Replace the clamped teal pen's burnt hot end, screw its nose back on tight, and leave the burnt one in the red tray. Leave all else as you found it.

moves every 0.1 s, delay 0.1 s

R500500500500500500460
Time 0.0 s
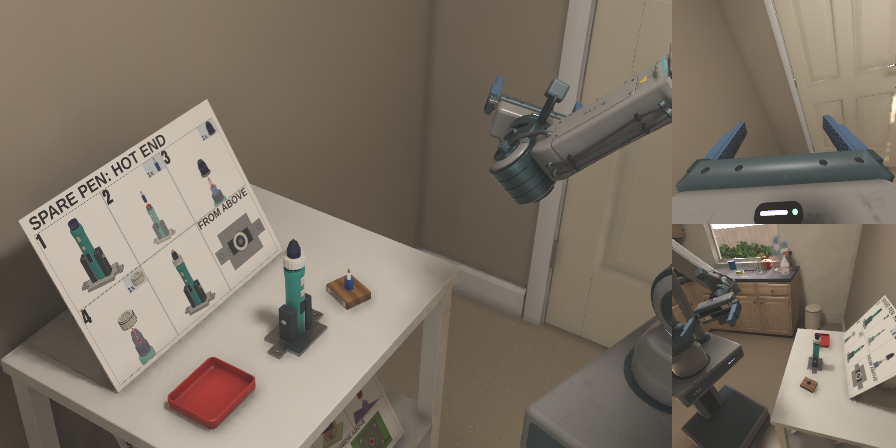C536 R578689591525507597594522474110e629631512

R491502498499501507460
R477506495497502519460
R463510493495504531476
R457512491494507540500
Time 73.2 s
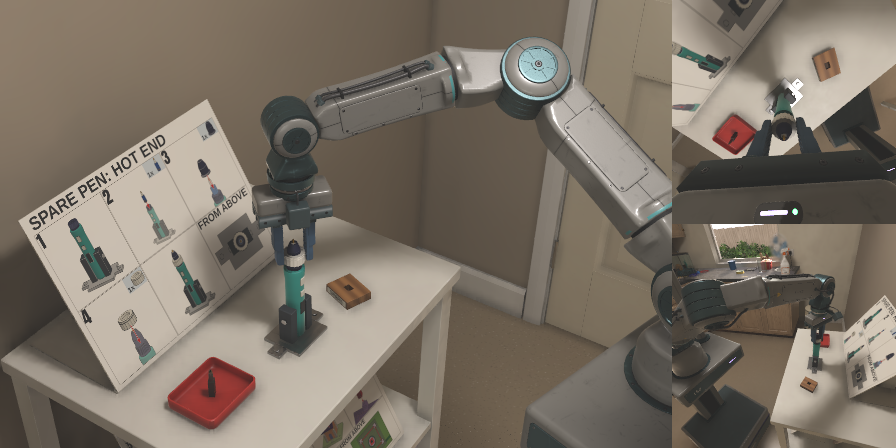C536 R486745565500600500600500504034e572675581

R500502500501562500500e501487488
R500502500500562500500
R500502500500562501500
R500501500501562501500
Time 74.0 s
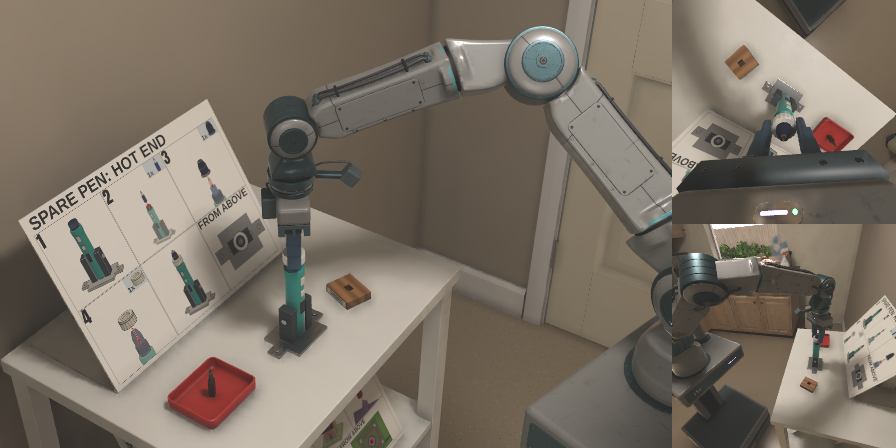C536 R486746565500600500485500401034e571665569

R500501499500562500500e498491485
R500501499500562500500
R500501499500561500500
R500501499500561500500
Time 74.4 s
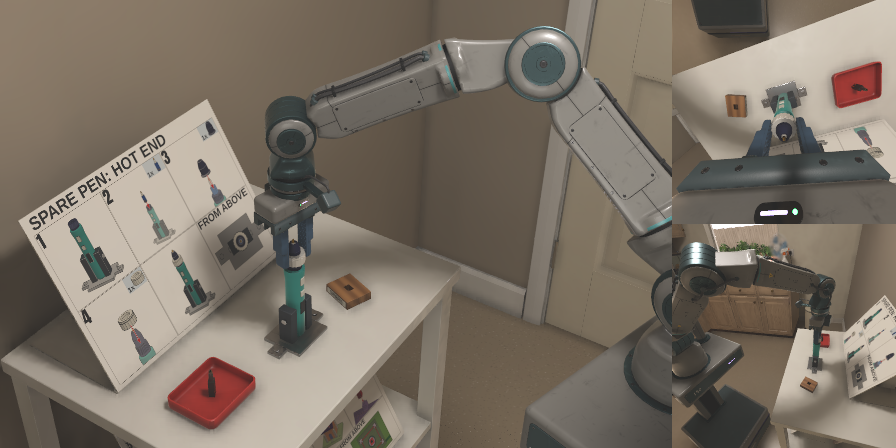C536 R486746565500600500414500449034e570661562

R500500499500561500500e497494486
R499500499500561500500
R499500499500561500500
R499500499500561500500
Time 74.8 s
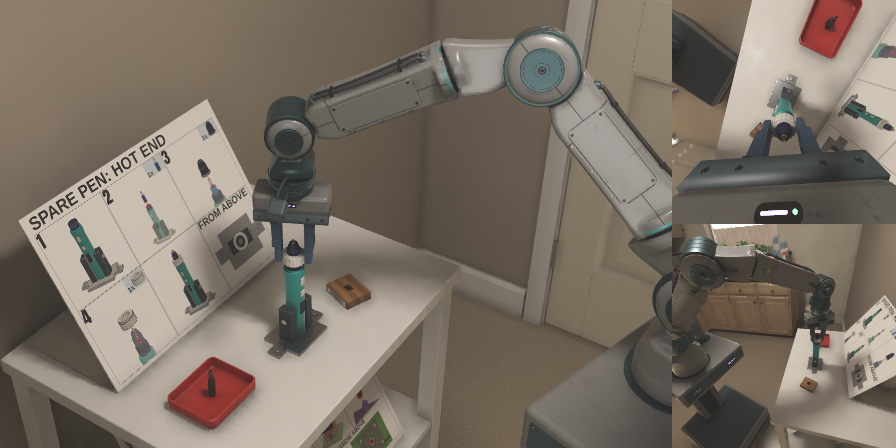C536 R487746565500600500406500534034e569658556

R499500499500557500500
R499500499500537500500
R499500499500515500500
hold
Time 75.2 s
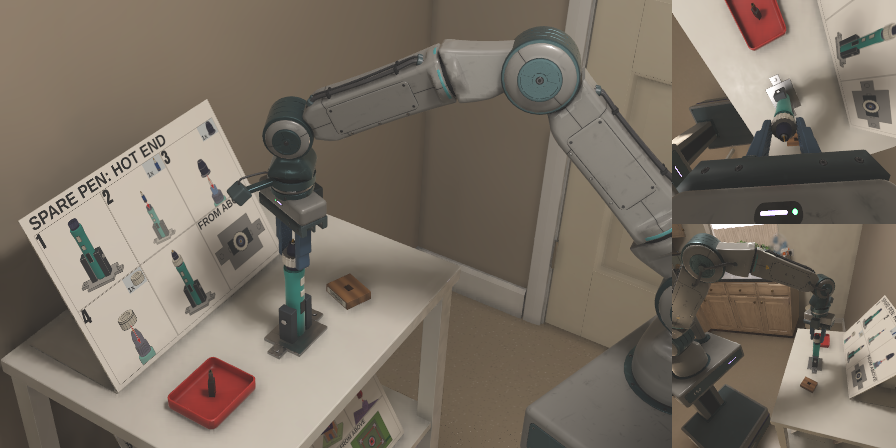C536 R487746565500600500446500584034e568657551

hold
R499500499500499500510
R499500499500499500509
R500500500500495500500
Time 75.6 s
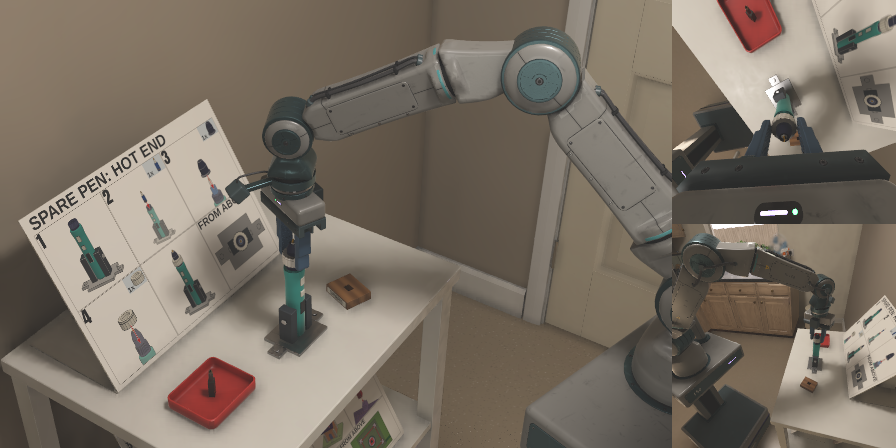C536 R486746565500600500447500585044e568657551

R500500500500475500500e503502510
R500500500500453500500
R500500501500441500500
R501500501500439500500
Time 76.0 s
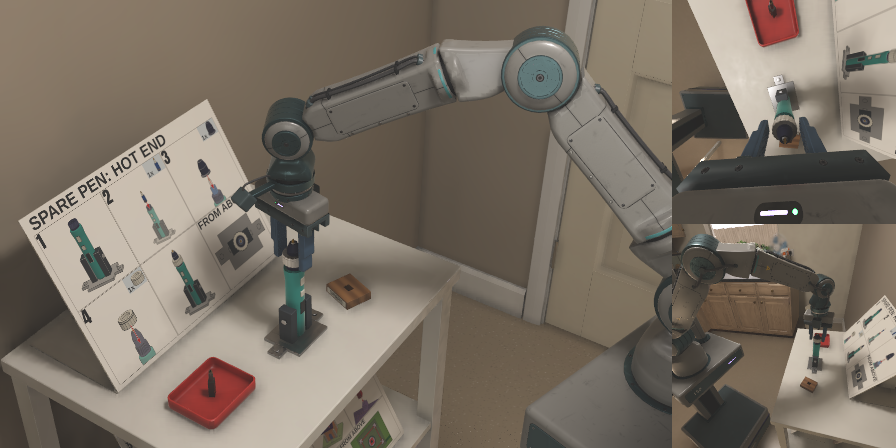C536 R486746565500600500415500553043e569658556

R501500500500439500500e503506518
R500500500500438500500
R500500501500438500500
R500500500500439499500
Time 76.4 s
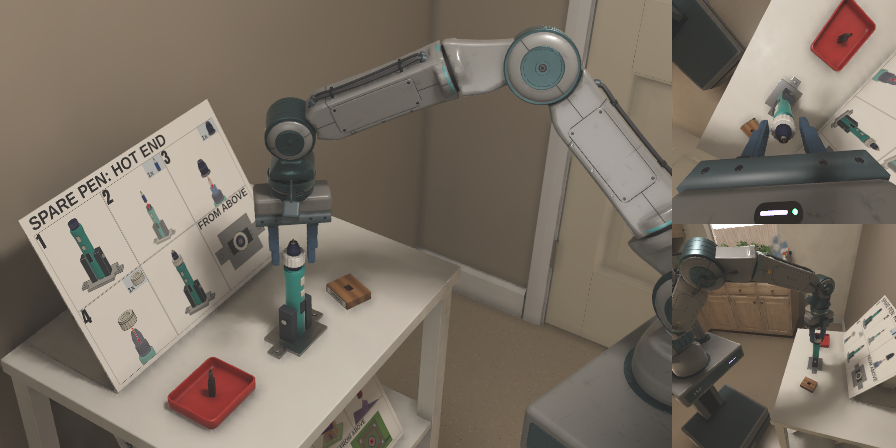C536 R486746565499600500405499468043e570661562

R500501500500439499500e502511517
R500501500500439500500
R501500501500439500500
R501499500500438500500e502511516
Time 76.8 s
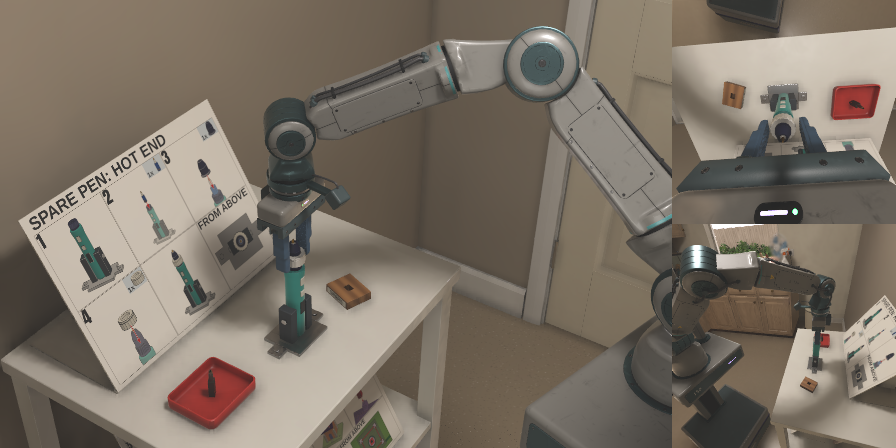C536 R486746565500600500464500407043e571665569

R500501500500438500500
R500501501500439500500
R500500500500439499500e500513515
R500500499500438499500
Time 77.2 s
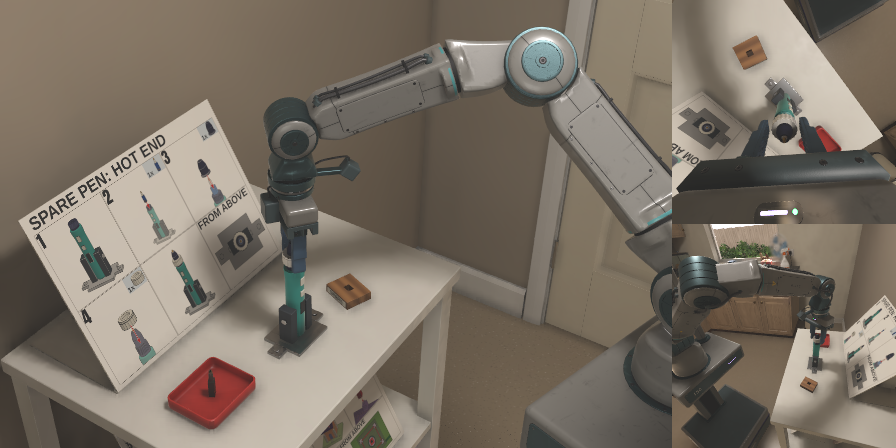C536 R486746565499600500549500413043e572670575

R500501500500438500500
R501500500500439500500e501515514
R501500500500439500500
R500501501500439500500
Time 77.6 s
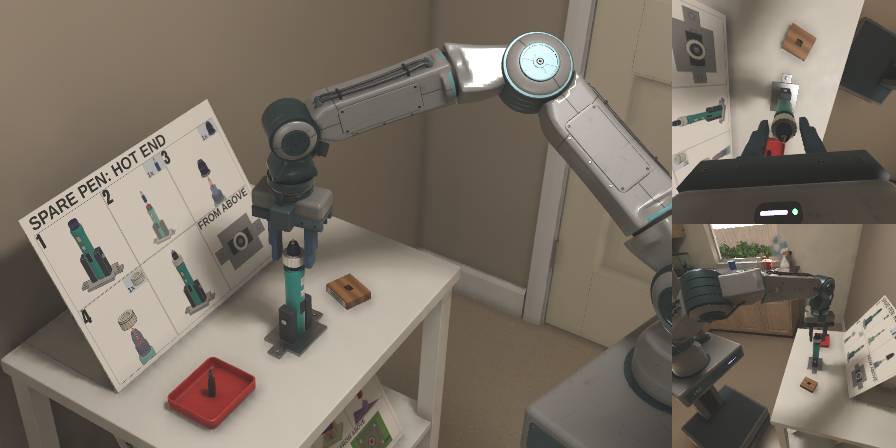C536 R486746565500600500598500482043e572676581

R500500500500438500500e499515511
R500500500500442500500
R500500500500463500500
R500500500500486500500
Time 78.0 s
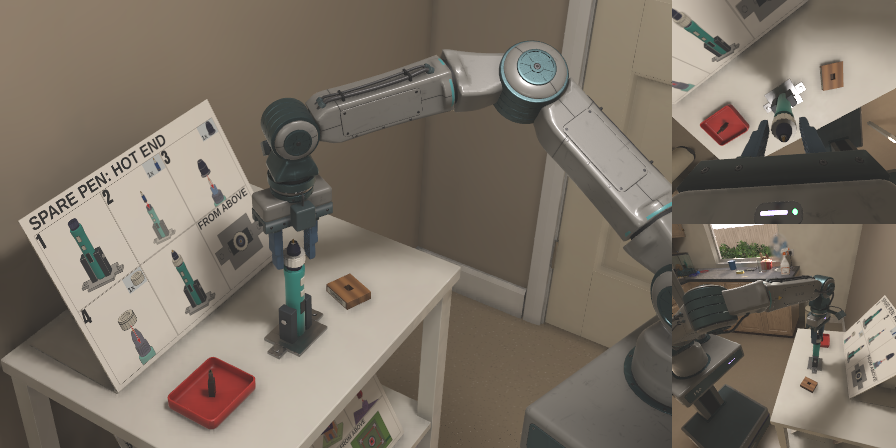C536 R486746565500600500579500561043e572681585

hold
hold
R500500500500500500460
R500500500500500500460
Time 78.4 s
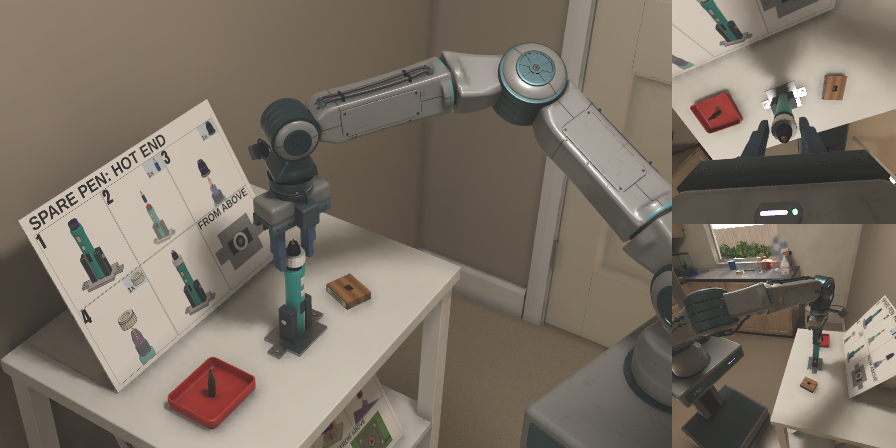C536 R486746565500600500576500565034e572681585

R500500500500500500466
hold
R500500500500504500500
R500500500500525500500
R500500500500547500500e500490493
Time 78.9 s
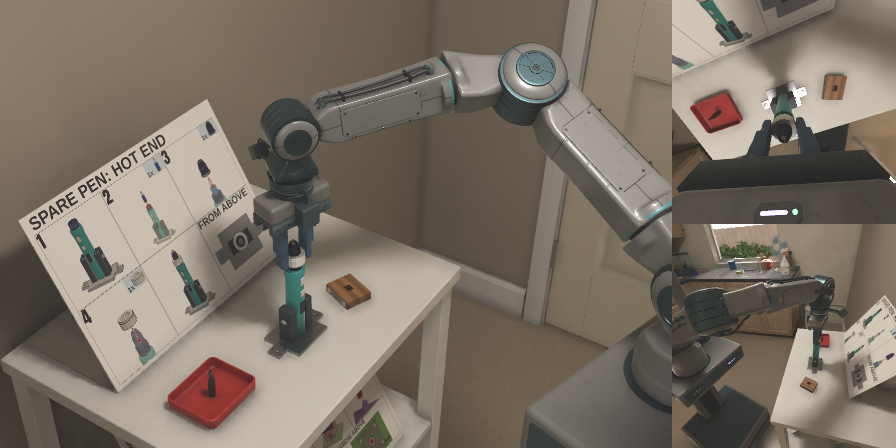C536 R486746565500600500579500561034e572680584

R500500500500559500500
R500500500500561500500
R500500500500561500500e500487489
R500500500500561500500
